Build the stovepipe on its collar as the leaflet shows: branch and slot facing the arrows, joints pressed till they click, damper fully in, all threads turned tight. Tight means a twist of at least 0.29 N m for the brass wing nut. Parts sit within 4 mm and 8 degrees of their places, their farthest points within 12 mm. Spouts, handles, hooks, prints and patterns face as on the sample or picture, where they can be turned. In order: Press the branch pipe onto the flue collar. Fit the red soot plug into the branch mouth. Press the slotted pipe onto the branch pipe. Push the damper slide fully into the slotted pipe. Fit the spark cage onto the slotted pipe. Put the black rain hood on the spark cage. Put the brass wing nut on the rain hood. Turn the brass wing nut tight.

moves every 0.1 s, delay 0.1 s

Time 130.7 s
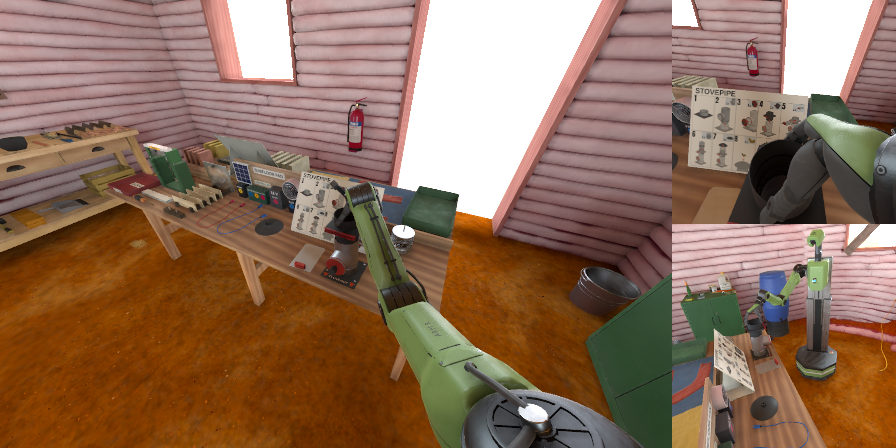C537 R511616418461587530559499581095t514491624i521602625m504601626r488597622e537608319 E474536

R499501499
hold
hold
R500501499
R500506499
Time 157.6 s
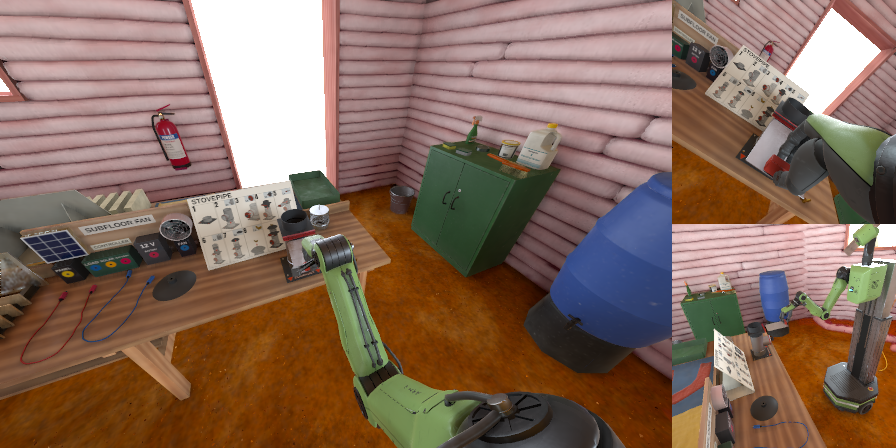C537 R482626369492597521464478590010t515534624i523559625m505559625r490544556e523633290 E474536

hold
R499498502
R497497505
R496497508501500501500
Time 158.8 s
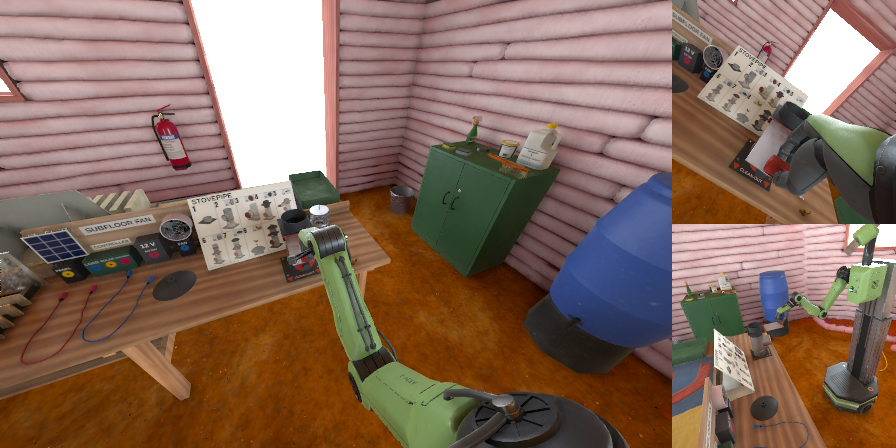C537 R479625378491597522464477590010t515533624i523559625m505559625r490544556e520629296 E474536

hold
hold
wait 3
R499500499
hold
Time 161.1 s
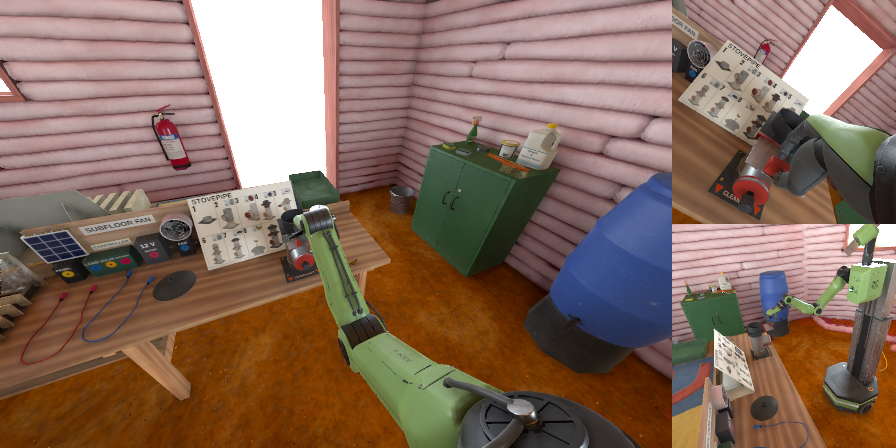C537 R472625398492597521464477591010t514533624i523558625m505559625r490544556e515617308 E474536

R495499511
R496499509
R498500506t502520493
R499499503
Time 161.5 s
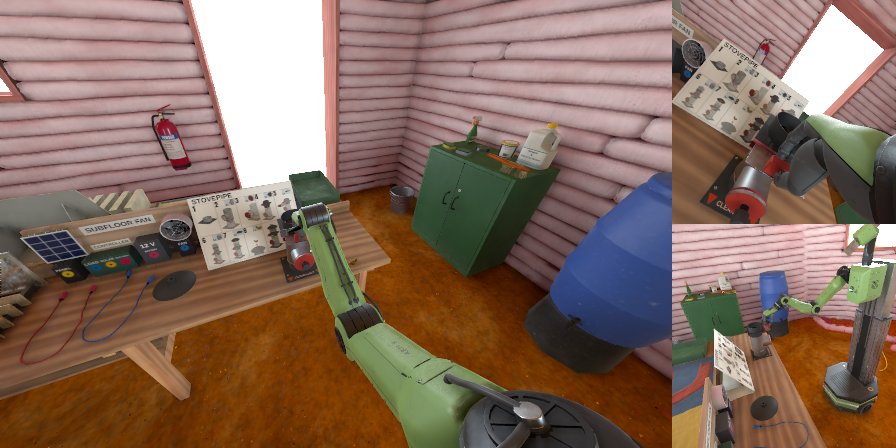C537 R470625402492597521464477591011t514533624i523558625m505559625r490544556e513614310 E474536

R499499503
hold
hold
R499500501t501516495i499493497m500494497
R500499499500500500500t500506499i500497499m500498499
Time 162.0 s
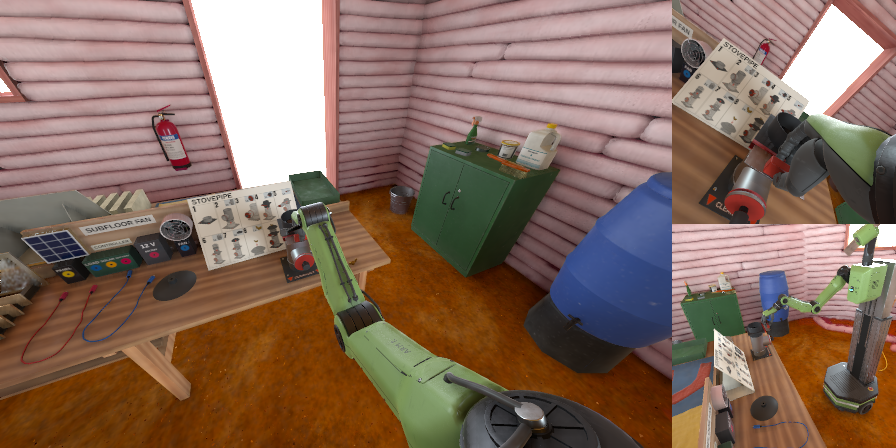C537 R470625403492597521464477591011t514532624i523557625m505558625r490544556e513614311 E474536

Rt500499500i500501500m500501500
Rt500498500i500502500m500502500
Rt500497500i500503500m500503500
Rt500497500i500504500m500504500
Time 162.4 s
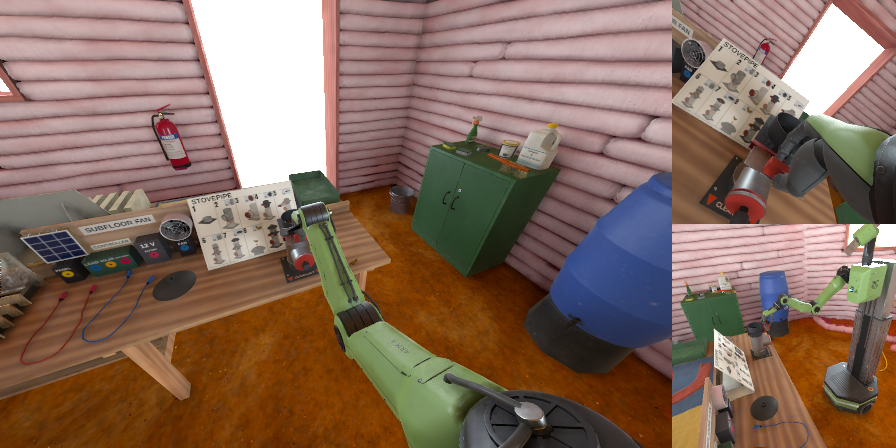C537 R470625402492597521464477591016t514529624i524559625m505560625r490544556e513614311 E474536

Rt501496500i500506500m500506500r500498504
Rt501498500i500505500r500497506
R500497500i500504500m501504500r500497507
R500491500r500499505
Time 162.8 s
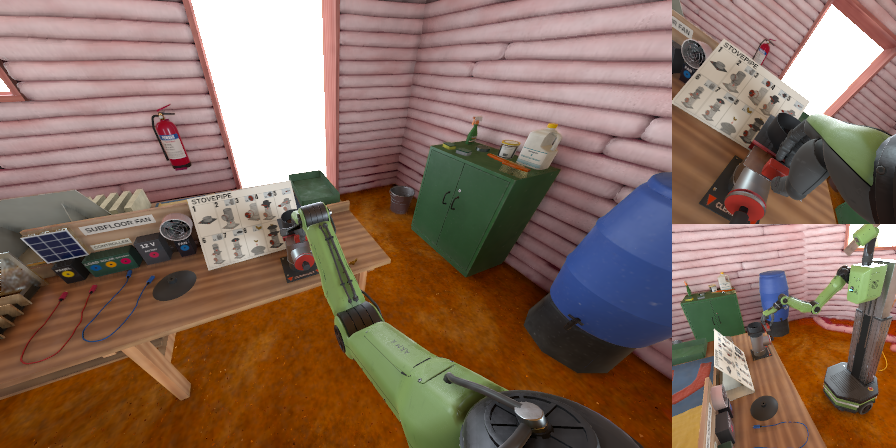C537 R470625402492597521464477591025t515526624i524566625m506566625r490541561e513614311 E474536

R500483500r500500504
R500478499
R500475500
R500475500
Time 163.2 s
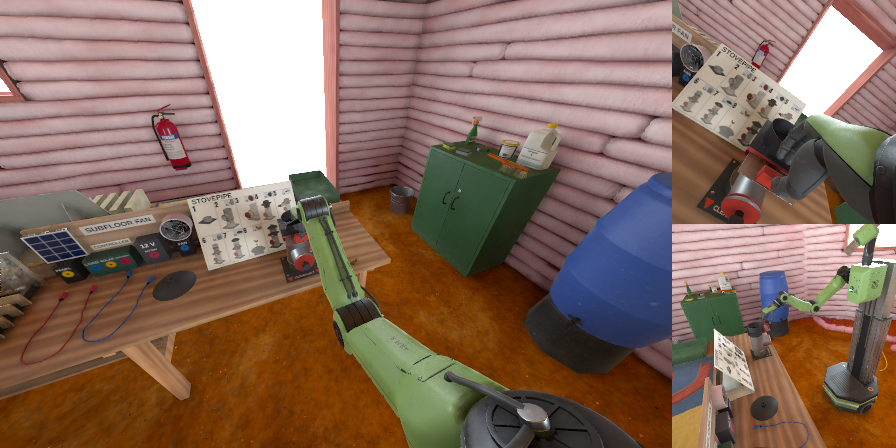C537 R470617402492597521464477591026t515526624i524567625m506567625r490540566e512611313 E474536

R500481500
R500487500
R500494500
hold
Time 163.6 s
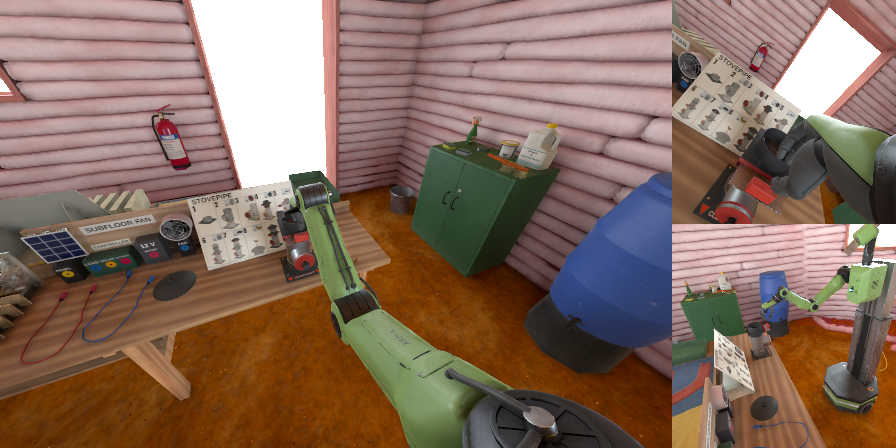C537 R470610402492597521464477591026t515526624i524567625m506567625r490540566e511608315 E474536

hold
R501500501500503502500
R504499502499506505500
R508499503497510508500
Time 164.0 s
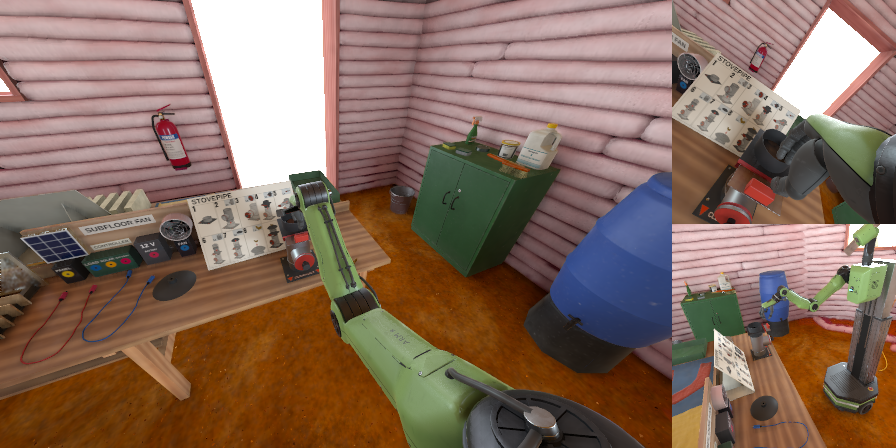C537 R470610402490597521467477592026t515526624i524567625m506567625r490540566e512608315 E474536

R512499505496513511500
R515500506496517514500
R517499507495519516500
R516499506495518515500
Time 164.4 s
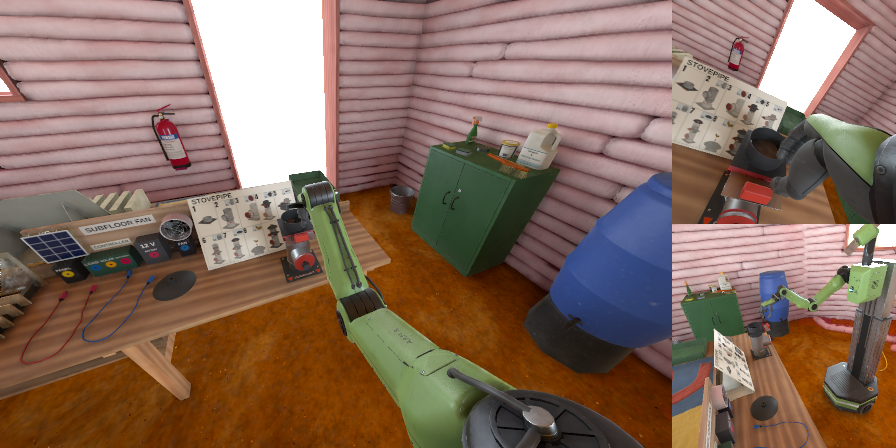C537 R474610404480596519487478597026t515526624i524567625m506567625r490540566e515609316 E474536

R514499506496515513500
R510500504498511509500
R507499503499507506500
R504499501499504503500
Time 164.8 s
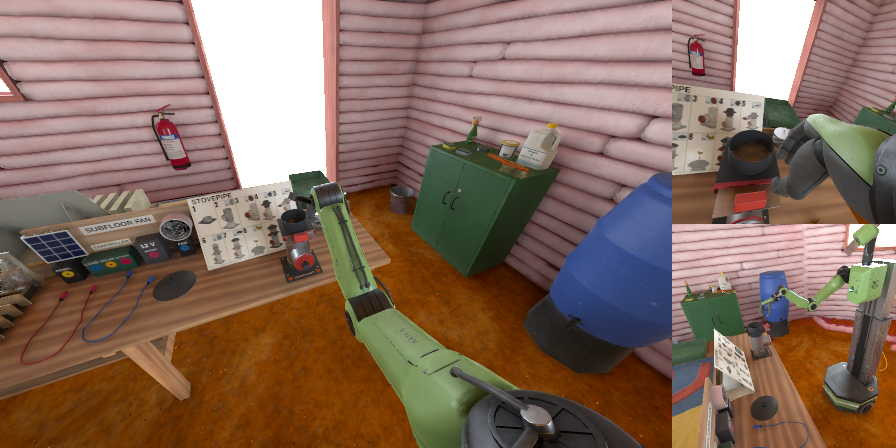C537 R480609406465592520514484598026t515526624i524567625m506567625r490540566e520610316 E474536

hold
R500500500
hold
hold
B505500499
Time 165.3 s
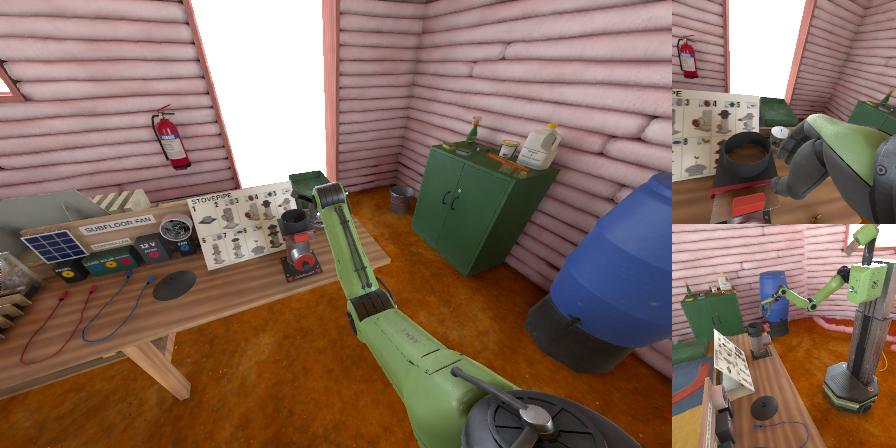C537 R480609407464591520517485597026t515526624i524567625m506567625r490540566e520610316 E474536

B514500497
B525500495
B535500494
B544500492
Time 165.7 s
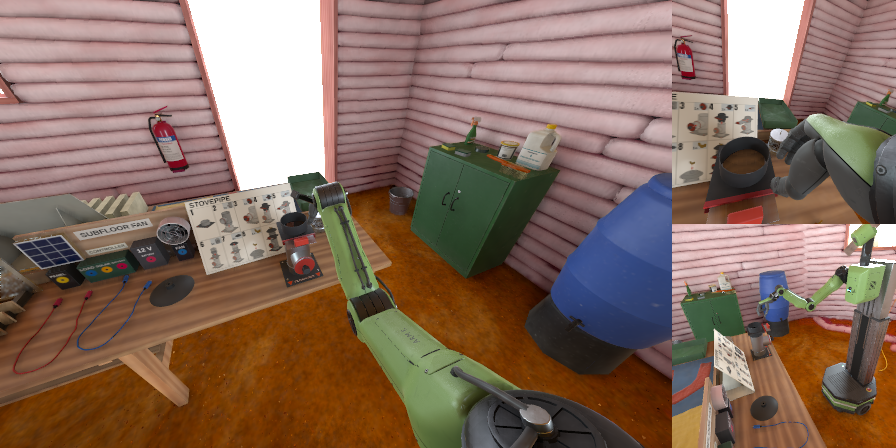C537 R480609407464591521517485597026t515526624i524567625m506567625r490540566e520610317 E474536

B552500490
B559499489
B564499488
R499501502 B567499488
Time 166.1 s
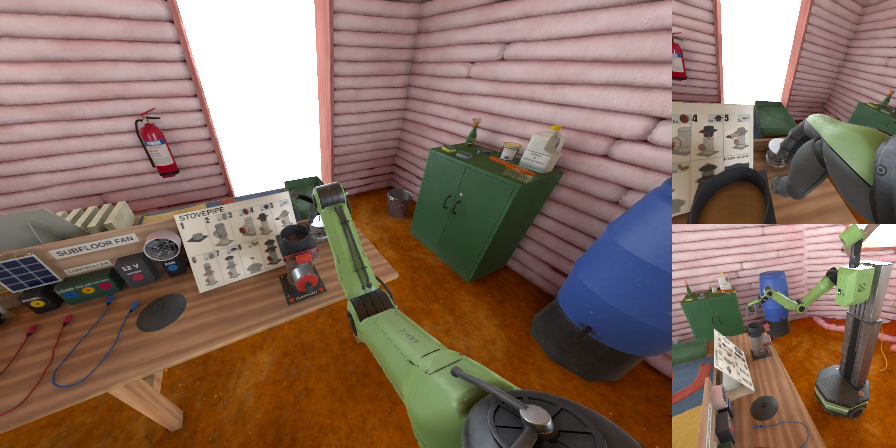C537 R480609407464591520517485597026t515526624i524567625m506567625r490540566e521610314 E474536

B569499488
B570499487
B569499487
B566499488
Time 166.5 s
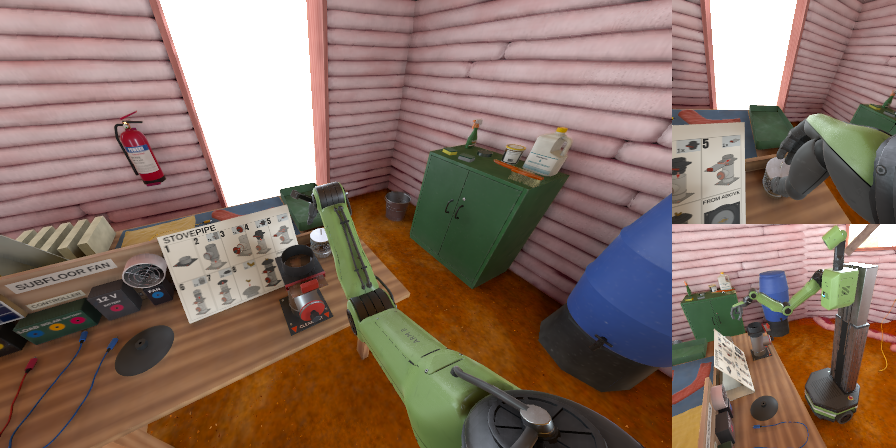C537 R480609407464591520517485597026t515526624i524567625m506567625r490540566e521610313 E474536

B562499489
B556500490
B548500491
B540500492
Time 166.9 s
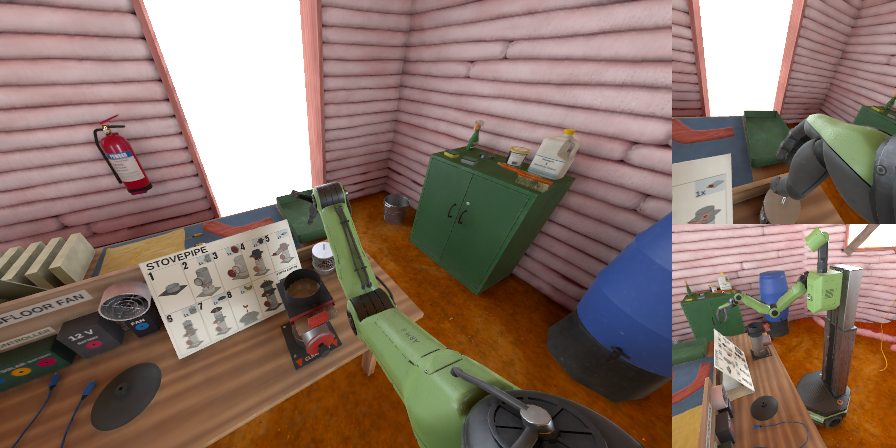C537 R480609407464591520516485597026t515526624i524567625m506567625r490540566e520609316 E474536

R501498498501500500500 B531500493
B522500496
B511500497
hold
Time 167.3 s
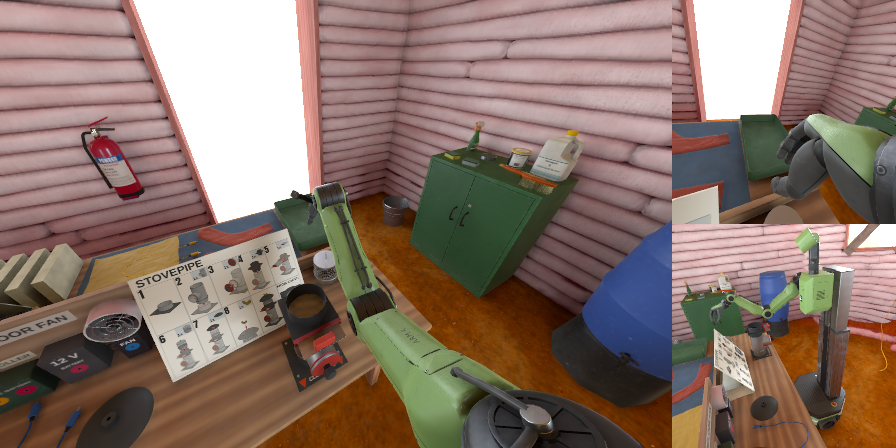C537 R480609407464591520516484597026t515526624i524567625m506567625r490540566e520610316 E474536

hold
hold
hold
hold
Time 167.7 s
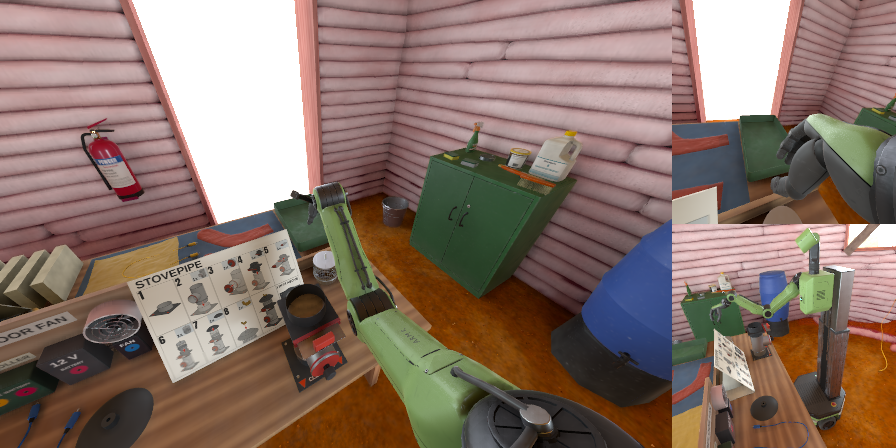C537 R480609407464591521516484597026t515526624i524567625m506567625r490540566e520610316 E474536

hold
hold
hold
hold
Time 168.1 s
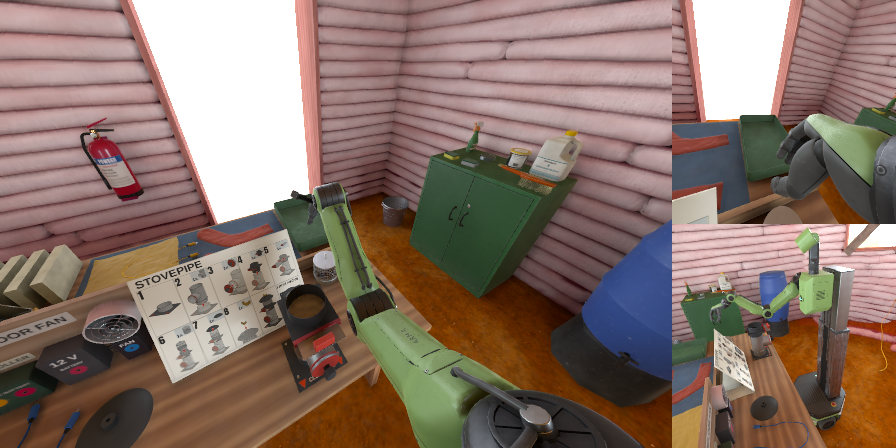C537 R480609407464591521516484597026t515526624i524567625m506567625r490540566e520610316 E474536

hold
Rt500498501i500505501m500501501
Rt500482502i501522500m500513501r500500507
Rt500461497i500541494m499533498r498511532
